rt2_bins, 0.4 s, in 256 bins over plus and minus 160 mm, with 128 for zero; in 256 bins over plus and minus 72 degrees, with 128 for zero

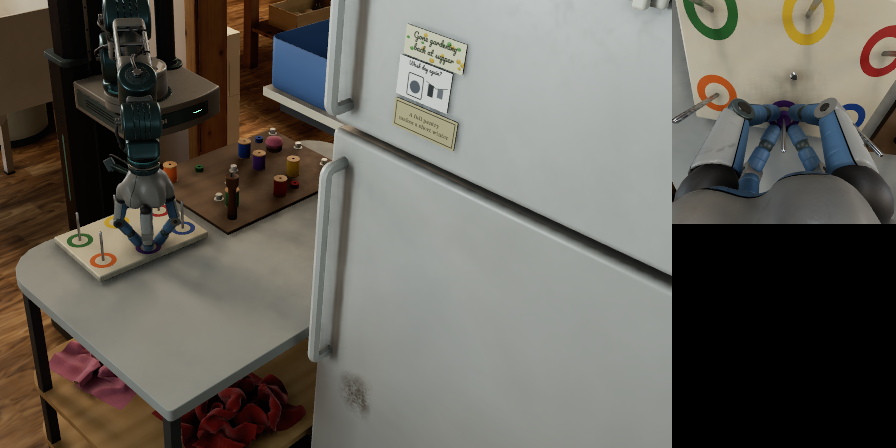R 596 -345 39, 0 0 -100, 56 83 0, 22, tips 0 -20 158, 21 0 158, 0 21 158, -21 0 157. Camera 1808 -1103 988, -57 62 -54, 70 71 7

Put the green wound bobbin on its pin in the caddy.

0 123 135 183 128 128 128 207 128 127 128 128 128 128 128 128 128 127 128 128
